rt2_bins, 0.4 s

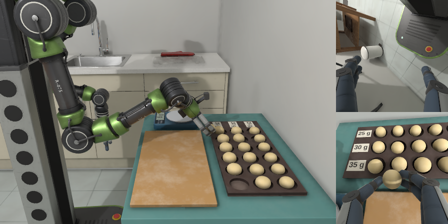R 588 -128 902, 63 1 -78, 1 -100 0, 34, tips 0 -27 145, 12 24 146, -12 24 146. L 147 129 713, 16 -63 -76, -19 74 -65, 126, tips 0 75 145, 12 -74 147, -12 -74 147. Base. Camera 383 -1051 1351, 5 93 -38, 100 -6 -2

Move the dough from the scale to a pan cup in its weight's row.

0 135 61 142 136 169 95 220 128 128 128 128 128 128 128 128 128 128 128 128 128 128 128 0 128 128 128 128 128 128 128 128 128 128 128 128
